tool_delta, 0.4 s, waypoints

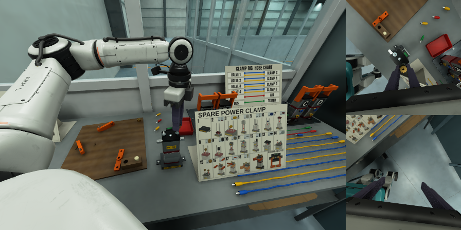R 363 213 -117, 0 100 0, 81 0 -59, 128. L 18 309 358, 0 100 0, 37 0 93, 23. Base. Head 36 36. Camera 540, 0 59 81, 100 0 0

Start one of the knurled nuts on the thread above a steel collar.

R500500500 L501500505500500500477 B500500500 E500500
